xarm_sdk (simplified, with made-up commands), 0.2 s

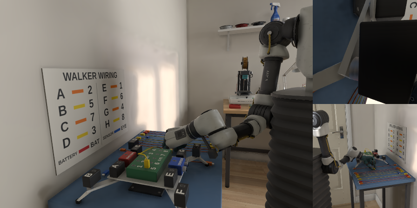R 413 -394 14, -32 -66 -68, 90 -43 0, 11, tips 15 28 125, 15 65 126, 7 44 75, -10 40 66, -21 39 60. Base. Camera 881 144 324, -59 -79 -16, -80 60 -4
arm.set_servo_cartesian([413.2, -393.9, 14.3, 179.9, 47.1, 64.3])
arm.set_gripper_position(95)
arm.move_thumb(14.9, 28.4, 124.5)
arm.move_index(15.0, 64.5, 125.5)
arm.move_middle(6.6, 43.8, 74.6)
arm.move_ring(-9.7, 40.4, 65.9)
arm.move_little(-21.1, 39.4, 59.9)
base.move(0.0, 0.0, 0.0)

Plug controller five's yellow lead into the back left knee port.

arm.set_servo_cartesian([412.6, -394.7, 11.4, 179.9, 47.0, 64.3])
arm.set_gripper_position(94)
arm.move_thumb(14.8, 28.2, 124.5)
arm.move_index(14.8, 64.5, 125.5)
arm.move_middle(6.5, 43.8, 74.7)
arm.move_little(-21.7, 39.5, 59.3)
base.move(0.1, 0.0, 0.0)
